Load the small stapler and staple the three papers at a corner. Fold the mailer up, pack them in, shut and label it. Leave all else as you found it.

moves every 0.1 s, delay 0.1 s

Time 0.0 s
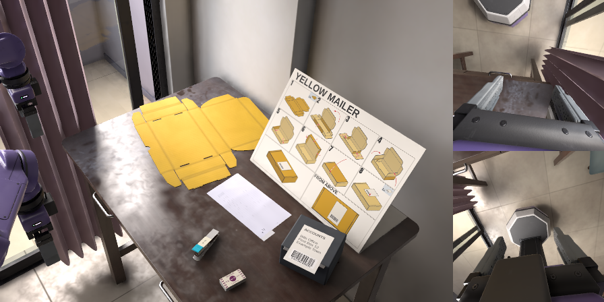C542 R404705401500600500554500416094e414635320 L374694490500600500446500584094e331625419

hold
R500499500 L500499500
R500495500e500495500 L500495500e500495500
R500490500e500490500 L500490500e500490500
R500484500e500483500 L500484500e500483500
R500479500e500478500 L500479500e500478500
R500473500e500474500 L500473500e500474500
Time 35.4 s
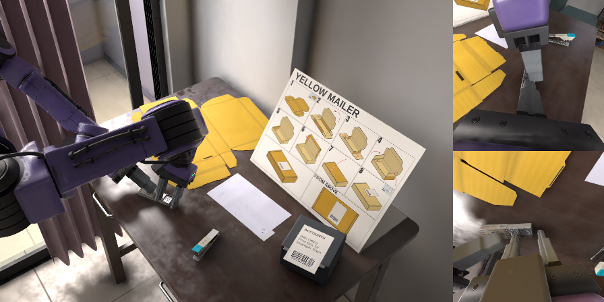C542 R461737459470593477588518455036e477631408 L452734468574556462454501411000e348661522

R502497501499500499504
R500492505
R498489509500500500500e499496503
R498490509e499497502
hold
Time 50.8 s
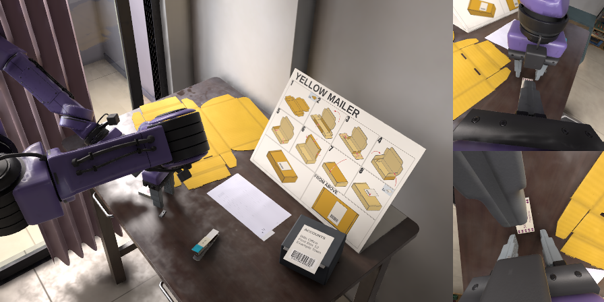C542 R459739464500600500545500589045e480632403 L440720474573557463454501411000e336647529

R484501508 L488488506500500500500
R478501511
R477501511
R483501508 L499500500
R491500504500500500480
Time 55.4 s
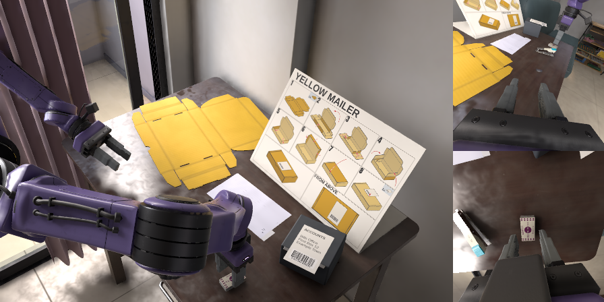C542 R503730399500600500569500428042e483619341 L430719481581536454453493412040e322650528

R499482501500450500500 L464510529493489466500
R499483502499449500500 L475507521497490475500
R497484504499449500503e496502491 L485504512499493486500
R494485506499449500500
R493486507500449500500
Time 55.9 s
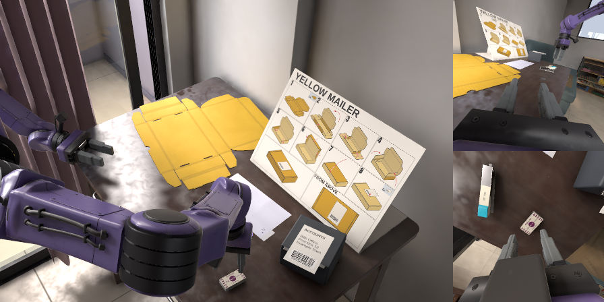C542 R502723399500600500600500492045e480619334 L418722490592501462462500408040e310661520

R491489508500449500500
R490491510500449500500
R489494511500449500500e502499504
R488496512499449500504e504499508
R488497513500449500500e504500509
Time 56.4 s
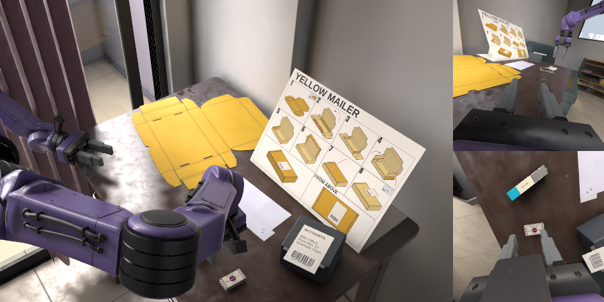C542 R497718404500600500574500567050e480619334 L418723490593500462462500407040e310662520

R488498513500449500500e504498509
R487499513500449500500e504499509
R487500512500449500500
R487500512500449500500
R488500512500450500500
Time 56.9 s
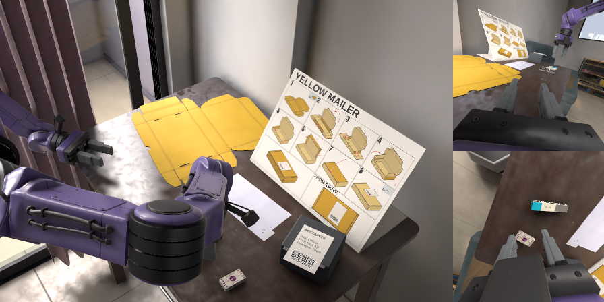C542 R493718409500600500517500599049e482619338 L418722490593500462462500407040e310662520

R488500513500450500500
R488501513500449500500e505500512
R487501513500449500500e504502510
R487503512500450500500
R487512513500456500500
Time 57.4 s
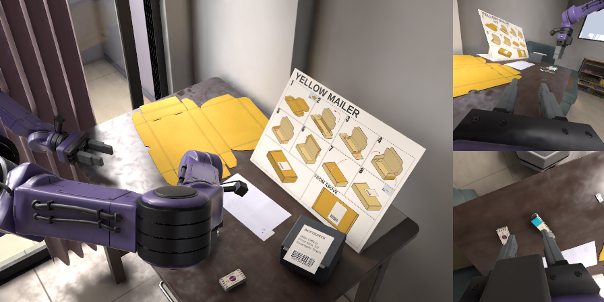C542 R487718414500600500446500584049e484618343 L418723490593500462462500407040e310662520

R487520513500464500500
R491520510500477500500
R495512505
R498504501501496500500
hold
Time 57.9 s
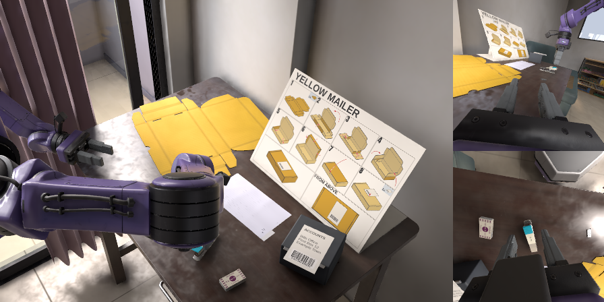C542 R484724418501600500417501556049e486619351 L418723490593500462462500407040e310662520

hold
hold
R501510501500499501487
R501520501500498501485
R501528501
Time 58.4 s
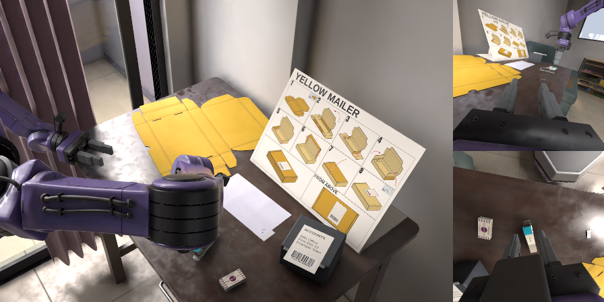C542 R484726418500600500417500555034e486620351 L418723490593500462462500407040e310662520

R501528501500498500500
R500520501
hold
R500503500
hold
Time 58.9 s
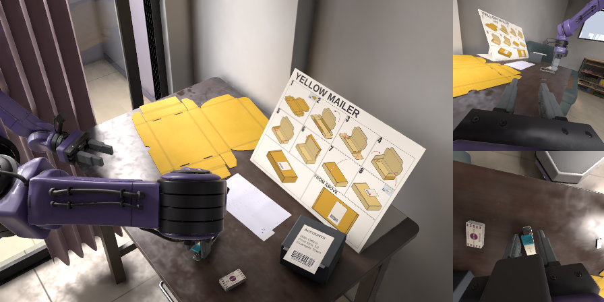C542 R484734418500600500415500553034e488623357 L418723490593500462462500407040e310662520

hold
R500500500500500500479
Re500503496
hold
hold
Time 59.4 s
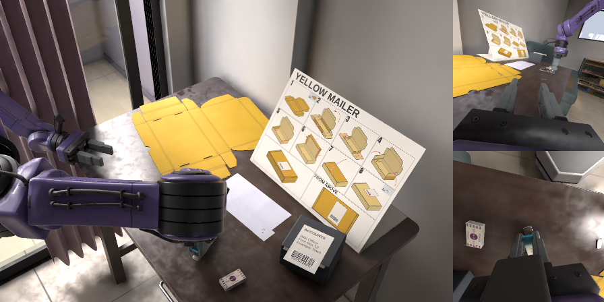C542 R484735418500600500415500553018e488623356 L418723490593500462462500407040e310662520

hold
R500500500500500500494
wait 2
R500475501500503500500
R497452504500508500500
R487442517501519500500
R474452531500530500500e499474518
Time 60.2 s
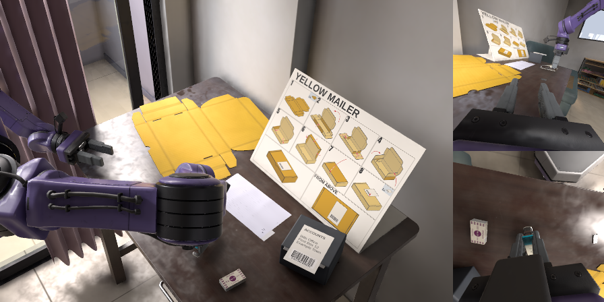C542 R484726419500600501418500558018e486619352 L419723490593500462462500407040e310662520

R464470547499538500500
R458486556499542501500
R454496561500543501500
R452499561501543501500e489489577
R452499561501543500500e483492574
